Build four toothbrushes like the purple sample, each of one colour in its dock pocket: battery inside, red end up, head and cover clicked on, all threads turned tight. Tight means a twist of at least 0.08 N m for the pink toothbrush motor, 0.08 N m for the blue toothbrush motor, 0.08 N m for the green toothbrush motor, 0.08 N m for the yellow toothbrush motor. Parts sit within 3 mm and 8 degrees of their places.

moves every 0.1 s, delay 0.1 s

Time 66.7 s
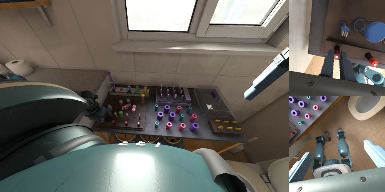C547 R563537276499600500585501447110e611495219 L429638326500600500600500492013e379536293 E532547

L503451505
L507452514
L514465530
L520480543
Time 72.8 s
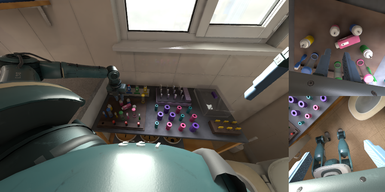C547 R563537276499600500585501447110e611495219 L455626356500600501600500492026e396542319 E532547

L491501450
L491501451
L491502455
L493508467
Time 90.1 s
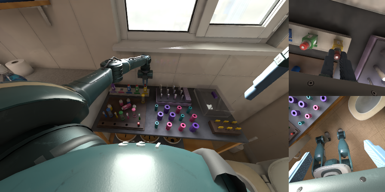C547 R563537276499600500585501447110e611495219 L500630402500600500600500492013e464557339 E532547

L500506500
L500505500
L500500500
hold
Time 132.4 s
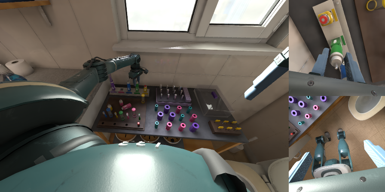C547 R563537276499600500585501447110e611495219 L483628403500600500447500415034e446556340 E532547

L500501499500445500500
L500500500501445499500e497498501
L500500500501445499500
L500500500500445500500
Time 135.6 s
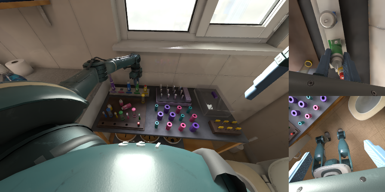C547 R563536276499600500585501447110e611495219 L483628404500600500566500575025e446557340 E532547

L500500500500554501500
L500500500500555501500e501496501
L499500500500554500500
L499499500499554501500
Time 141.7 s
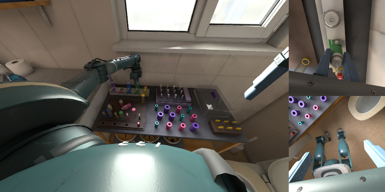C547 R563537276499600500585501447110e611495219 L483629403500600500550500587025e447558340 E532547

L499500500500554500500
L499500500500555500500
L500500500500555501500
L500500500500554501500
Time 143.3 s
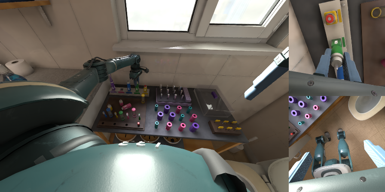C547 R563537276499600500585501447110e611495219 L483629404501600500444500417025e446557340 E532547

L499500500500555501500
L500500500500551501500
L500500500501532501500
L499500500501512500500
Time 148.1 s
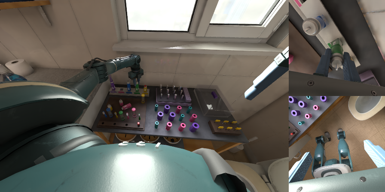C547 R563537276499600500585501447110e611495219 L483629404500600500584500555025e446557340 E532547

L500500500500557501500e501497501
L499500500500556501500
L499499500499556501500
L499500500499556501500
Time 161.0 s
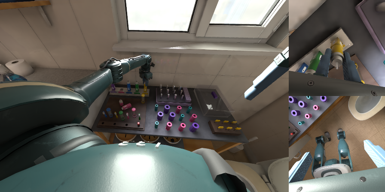C547 R563537276499600501585501447110e611495219 L500628402500600500538500408025e462557339 E532547

L500500501501554501500
L501500501501554501500
L500500501500555500500
L500500501500555500500e500498500
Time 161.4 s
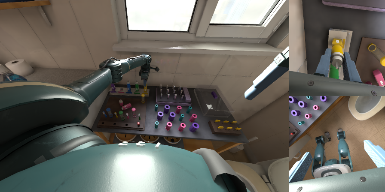C547 R563537276499600500585501447110e611495219 L500628402500600500461500408025e463557339 E532547

L500500501501555500500
L500500501501555500500
L500500501501550500500
L501500501501532500500
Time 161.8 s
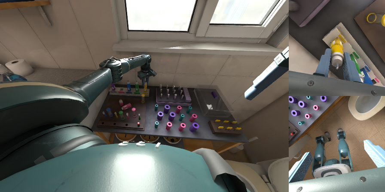C547 R563537276499600500585501447110e611495219 L500628402500600500410500456025e463557339 E532547

hold
L501500501500502500500
hold
hold
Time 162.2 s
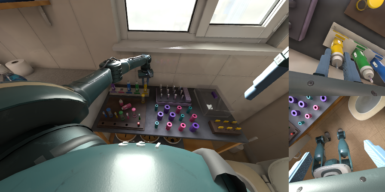C547 R563537276499600500585501447110e611495219 L500628402500600500401500483025e463557339 E532547

L500500500500495500510
L499500500501486500509
L499500500501469500500e495497501
L499500500500454499500
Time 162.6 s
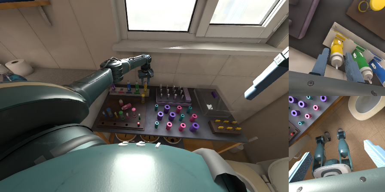C547 R563537276499600500585501447110e611495219 L501628402500600500403500474034e463557339 E532547

L500500500500447499500
L500501499500446500500
L500500500500445500500
L500500500500445499500
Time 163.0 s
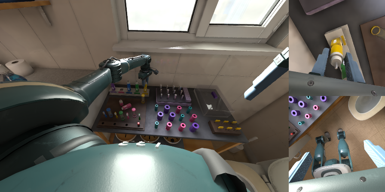C547 R563537276499600500585501447110e611495219 L500628402500600500445500416034e462557339 E532547

L500500500500445499500
L500500500500445500500e502496501
L500500500500445500500
L500499500500445499500
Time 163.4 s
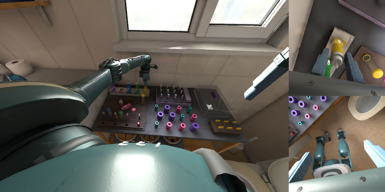C547 R563537276499600500585501447110e611495219 L500628402500600500523500403034e462557339 E532547

L500500499500445499500
L500500500500446500500
L500501500500445500500
L500500500500445499500
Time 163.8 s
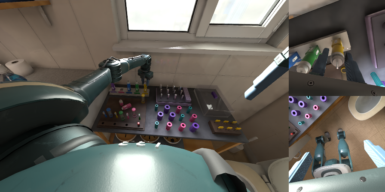C547 R563537276499600500585501447110e611495219 L500628402500600500586500450034e462557339 E532547

L500500500500445499500
L500500500500445500500
L500500500500445500500e501498500
L500500500500445499500
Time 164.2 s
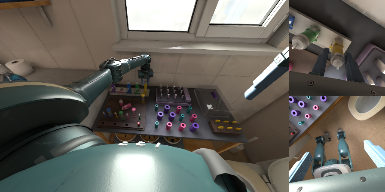C547 R563537276499600500585501447110e611495219 L500628402500600500593500537034e463557339 E532547

L500500500500445499500
L500501500500445500500
L500500500500445500500
L500500500500446500500
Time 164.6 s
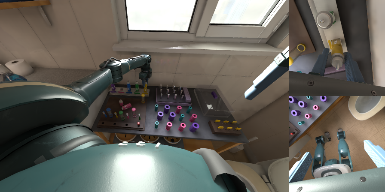C547 R563537276499600500585501447110e611495219 L500628402500600500546500589034e463557339 E532547

L499500500500446500500e499497500
L500500500500449499500
L500499500501468500500
L500500500500488500500
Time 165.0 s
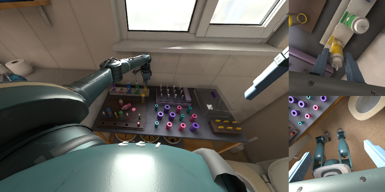C547 R563537276499600500585501447110e611495219 L500628402500600500469500595034e463557339 E532547

hold
hold
L500500500500508500487
L500500500500518500500
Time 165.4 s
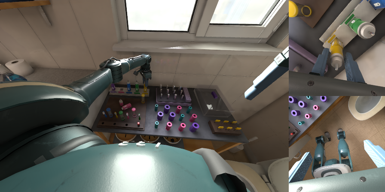C547 R563537276499600500585501447110e611495219 L500628402500600500460500592034e463557339 E532547

L500500500500533500500
L500500500500547500500
L500500500500553500500
L500500500500554500495
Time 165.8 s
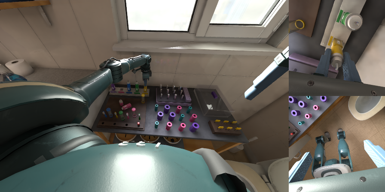C547 R563537276499600500585501447110e611495219 L500628402500600500504500600025e463557339 E532547

L500500500500555500500
L500500500500555501500e500497500
L500500500500554501500
L500500500500554500500
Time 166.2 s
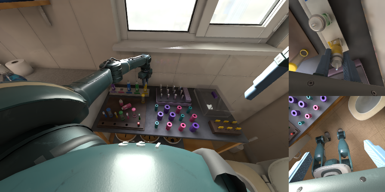C547 R563537276499600500585501447110e611495219 L500628402500600500575500566025e463557339 E532547

L500500500500554500500
L500500500500554501500
L500500500500555501500
L500500500500555501500
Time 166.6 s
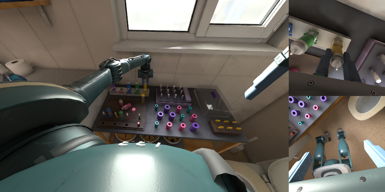C547 R563537276499600500585501447110e611495219 L500628402500600500599500483025e463557339 E532547

L499500500500554501500e499497500
L499500500500555501500
L499500500500554501500
L500500500500554501500
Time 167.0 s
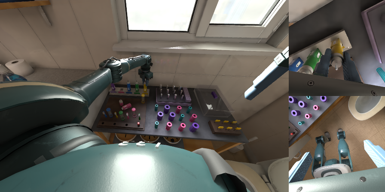C547 R563537276499600500585501447110e611495219 L500628402500600500564500423025e462557339 E532547

L499500500500554501500
L499499500500554501500
L499499500500554501500
L500500500500555501500e501497500
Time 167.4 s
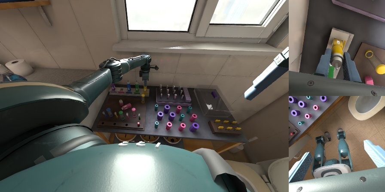C547 R563537276499600500585501447110e611495219 L500628402500600500490500401025e462557339 E532547

L500500500500555501500
L500499501500555501500
L500499501500555500500
L500500500501550500500
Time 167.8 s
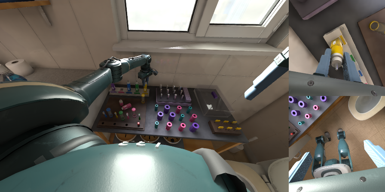C547 R563537276499600500585501447110e611495219 L500628402500600500421500439025e463557339 E532547

L500500500501532500500
hold
L500500501500502500500
hold
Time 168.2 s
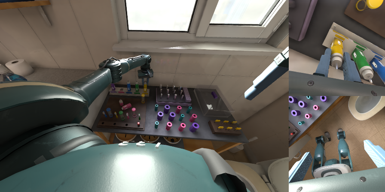C547 R563537276499600500585501447110e611495219 L500628402500600500401500483025e462557339 E532547

hold
L500500501501494500510
L500501501501486500509
L500501500500470500500
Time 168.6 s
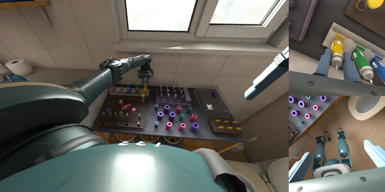C547 R563537276499600500585501447110e611495219 L500628402500600500402500480028e462557339 E532547

L501501499500454500500e501498500
L500500500500446500500
L499500500500446499500
L500501500500446499500
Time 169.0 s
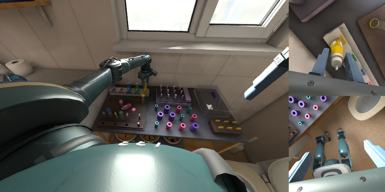C547 R563537276499600500585501447110e611495219 L500629402500600500430500428034e463557339 E532547

L500500500500445500500
L501500499500445500500
L500500500500445500500e500496500
L499500500500445499500
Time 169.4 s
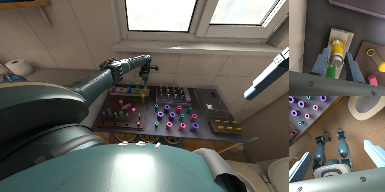C547 R563537276499600500585501447110e611495219 L500629402500600500503500400034e463557339 E532547

L500499501500445499500
L500500500500445500500
L501500499500445500500
L500500500500446500500
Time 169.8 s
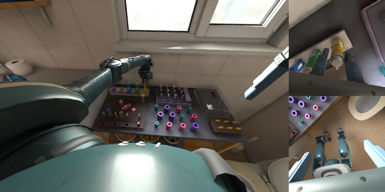C547 R563537276499600500585501447110e611495219 L500628402500600500575500434034e463557339 E532547

L499500500500445499500
L500501500500445499500
L499500500500445500500
L501500500500446500500e502497500
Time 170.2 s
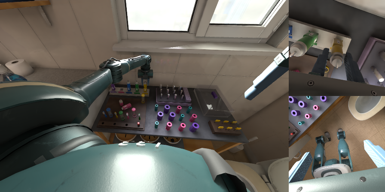C547 R563537276499600500585501447110e611495219 L500629402500600500600500508034e463557339 E532547

L500500500500445500500
L500499500500444499500
L500500500500445499500
L499501500500446500500
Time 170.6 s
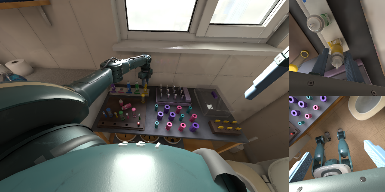C547 R563537276499600500585501447110e611495219 L500628402500600500563500578034e463557339 E532547

L500500500500445500500
L500500500501445500500
L500500500501448500500e499498502
L500500500500467500500
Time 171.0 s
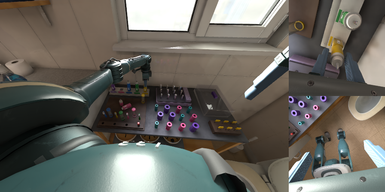C547 R563536276499600500585501447110e611495219 L500628402500600500488500599034e463558339 E532547

hold
L500500500500498500500
hold
hold
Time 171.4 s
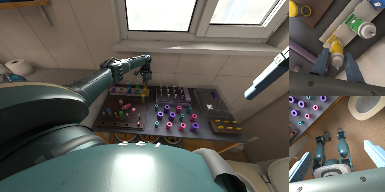C547 R563537276499600500585501447110e611495219 L500628402500600500459500591034e463557339 E532547

L500500500500508500487
L500500500500518500500
L500500500500534500500
L500500500500547500500
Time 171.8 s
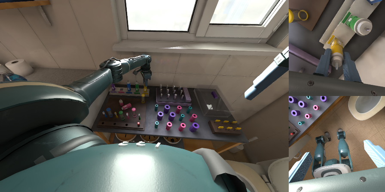C547 R563537276499600500585501447110e611495219 L500628402500600500476500597025e463557339 E532547

L500500500500553500500
L500500500500554501495
L500500500500554501500
L500500500500554501500
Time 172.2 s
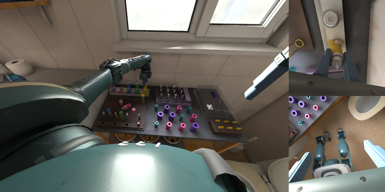C547 R563537276499600500585501447110e611495219 L500628402500600500551500586025e463557339 E532547

L500500500500555500500e501497502
L499500500500555500500
L499500500500555501500
L500500500500554501500
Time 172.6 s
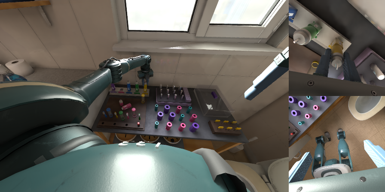C547 R563537276499600500585501447110e611495219 L500629402500600500599500513025e462557339 E532547

L500500500500554501500
L500500500500554501500
L500500500500555501500
L499500500500555501500
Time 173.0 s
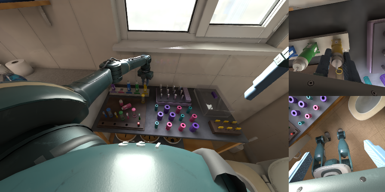C547 R563537276499600500585501447110e611495219 L500629402500600500584500446025e463557339 E532547

L499500501500555501500e501497500
L499499501500555501500
L500499500500554501500
L500500500500554500500
